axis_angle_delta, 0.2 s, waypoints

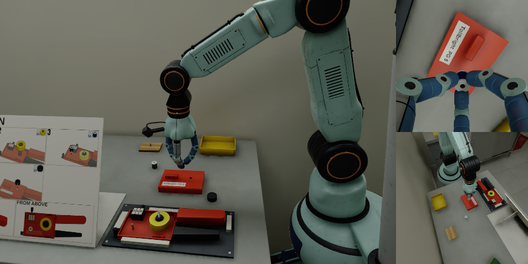R 385 8 87, 1 -1 -100, 0 -100 1, 11, tips 0 -13 145, 12 7 146, -13 7 146. Camera 237 656 508, 13 -89 -44, -99 -13 -3

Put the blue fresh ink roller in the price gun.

position: 0.9 5.0 0.0; rotation: 0.87 0.50 0.00 0.6; gripper: 0.0; thumb: 0.0 1.3 -0.7; index: -1.9 -0.9 -1.1; middle: 1.8 -0.9 -1.1
